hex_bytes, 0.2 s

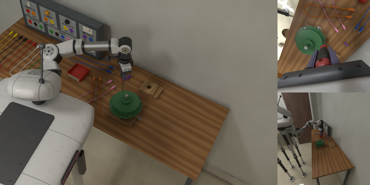R 25 1352 1188, 0 100 0, -30 0 95, 32. Base. Camera 1569, 6 78 62, 100 -8 0

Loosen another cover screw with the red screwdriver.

8007F97FE7FC7FF24EFFB800800800
